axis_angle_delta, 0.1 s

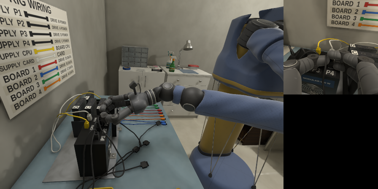R 385 -1005 968, 18 -94 -29, -98 -19 0, 1, tips 0 -14 158, 15 1 159, -15 16 163. Base. Camera 787 -902 1231, -91 9 -41, 7 100 7

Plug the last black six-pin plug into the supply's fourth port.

position: -0.2 0.2 -0.3; rotation: 0.97 0.14 -0.17 0.4; gripper: 0.0; thumb: 0.0 1.3 -0.8; index: 0.0 -0.6 -0.5; middle: 0.0 -1.5 -1.0
base: 0.0 0.0 0.0
